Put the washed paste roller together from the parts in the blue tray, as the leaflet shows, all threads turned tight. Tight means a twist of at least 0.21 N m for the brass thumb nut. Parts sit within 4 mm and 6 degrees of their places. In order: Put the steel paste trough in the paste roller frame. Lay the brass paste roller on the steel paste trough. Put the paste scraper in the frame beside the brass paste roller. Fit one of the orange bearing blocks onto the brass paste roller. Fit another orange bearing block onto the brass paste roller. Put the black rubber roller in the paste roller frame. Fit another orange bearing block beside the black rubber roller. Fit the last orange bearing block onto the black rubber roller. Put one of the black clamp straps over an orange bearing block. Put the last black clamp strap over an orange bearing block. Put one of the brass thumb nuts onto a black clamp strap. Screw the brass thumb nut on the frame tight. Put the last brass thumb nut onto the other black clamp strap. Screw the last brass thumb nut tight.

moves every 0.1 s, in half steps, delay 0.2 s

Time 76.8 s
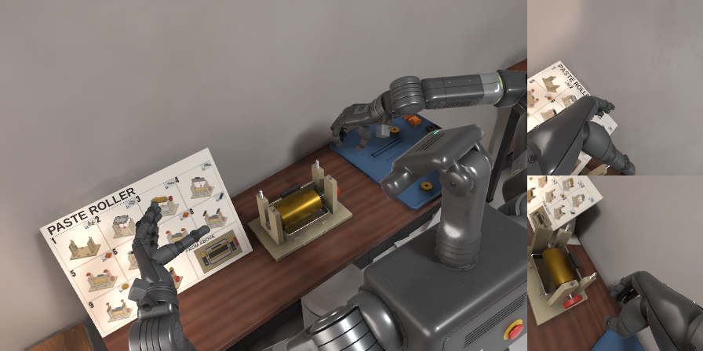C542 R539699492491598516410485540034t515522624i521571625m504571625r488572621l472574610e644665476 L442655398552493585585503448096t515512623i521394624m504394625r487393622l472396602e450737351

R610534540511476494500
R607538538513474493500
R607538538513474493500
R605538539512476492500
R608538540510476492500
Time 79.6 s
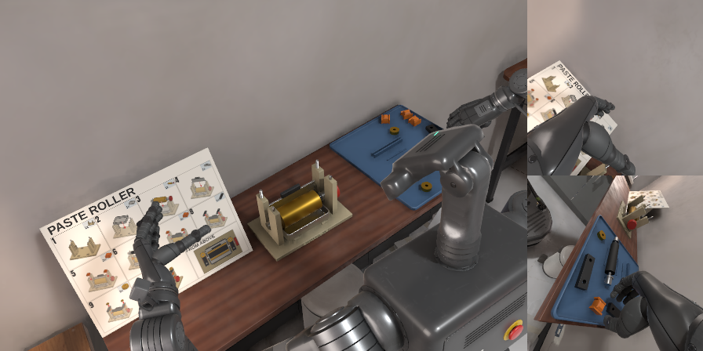C542 R622729524489592539404500473034t515522624i521571625m504571625r488572621l472574610e680686445 L443655398552493585585503448096t515512623i521394624m504394625r487393622l472396602e449737351

R496538499
R496546499
R497542499
R498528501
hold
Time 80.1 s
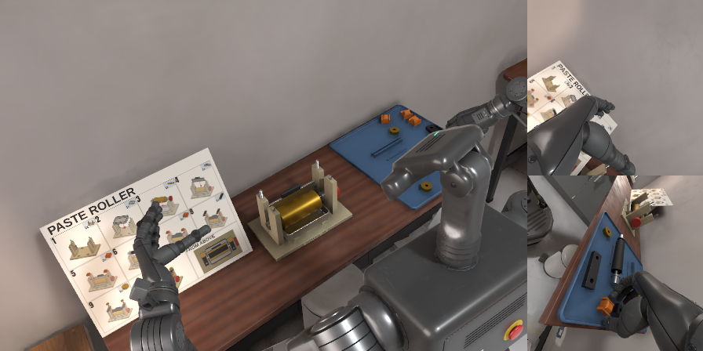C542 R622737524489592539404500473034t515522624i521571625m504571625r488572621l472574610e680686446 L443655398552493585585503448096t515512623i521394624m504394625r487393622l472396602e449737351

R498502501
hold
Rt500505500i500495500m500496500r500496500l500495500
hold
Rt500505500i500495500m500496500r500496500l500495500
Rt500504500i500495500m500496500r500496500l500494500
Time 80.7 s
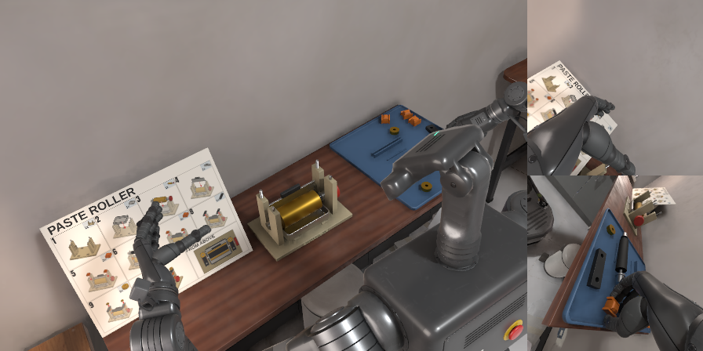C542 R621739524489592539404500473027t515526624i521567625m504568625r488569621l472570610e680686446 L443655398552493585585503448096t515512623i521394624m504394625r487393622l472396602e449737351

Rt500499500i499500500m500496500r500496500l500494500
Rt500499500m500496501r500496500l500494500
Rt500505499i500497499m500501500r500495500
Rt501510498i500495499m500501499l500499500
hold
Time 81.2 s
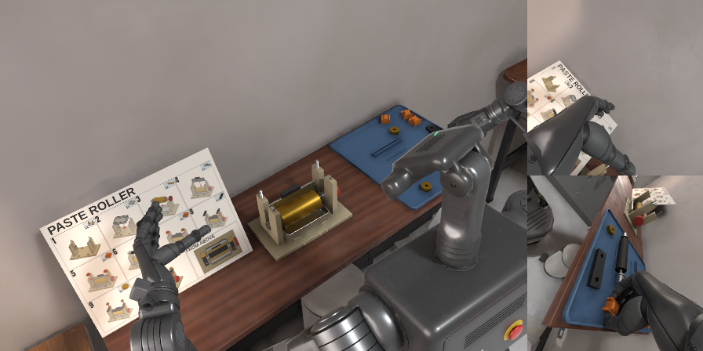C542 R621739524489592539404500473025t515526625i521566625m504565626r488563621l472562610e680686446 L443655398552493585585503448096t515512623i521394624m504394625r487393622l472396602e449737351

Ri500495499m500498499
hold
Rt500506499
hold
R499498498
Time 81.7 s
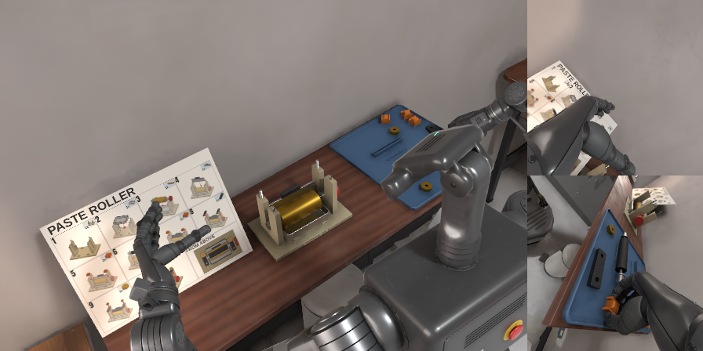C542 R622739524489592539404500473023t515528624i521565626m504567625r488561621l472563610e680686446 L443655398552493585585503448096t515512623i521394624m504394625r487393622l472396602e449737351

R499488498
R495474498
R473458488502498499500t501507498
R447450476502496499500
R423444463500494500500
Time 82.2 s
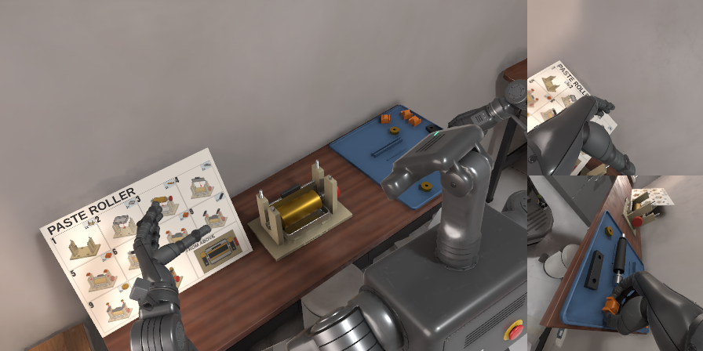C542 R621736524489591539404500473023t515528624i521565625m504566625r488561621l472563610e680686446 L443655398552494585585503448096t515512623i521394624m504394625r487393622l472396602e449737351

R413442457
R406440455500494500500
R404438456500494500500
R404438456500494500500
R406440455500494500500
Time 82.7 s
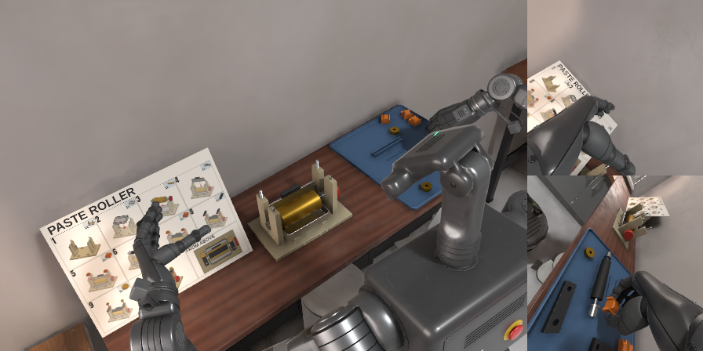C542 R600721513487591539405500468023t515528624i521565626m504566625r488561621l472563610e678685449 L443655398552493585585503448096t515512623i521394624m504394625r487393622l472396602e449737351

R405440453
R406440455501494502500
R406440457499494503500e460474550
R406440455498494501500t502507499i499495499e451470553
R406442455500494500500e445466554
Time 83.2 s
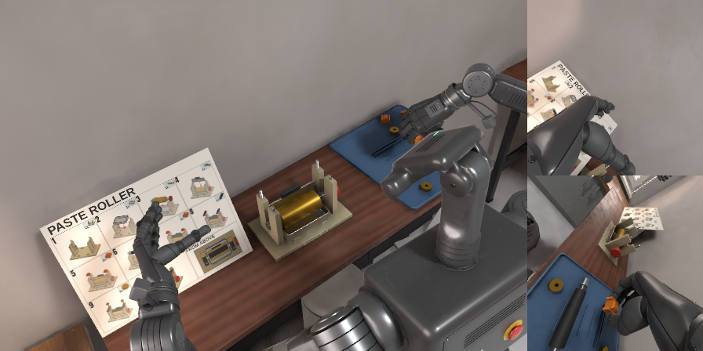C542 R577707502485591538407500464023t515528624i521565626m504566625r488561621l472563610e670681459 L442655398552493585585503448096t515512623i521394624m504394625r487393622l472396602e450737351

R405448453500494500500e438464552 Le498500501
R400452453501494502500e433460549
R400462451500494500500
R395472448500494500500
R395482448501494502500
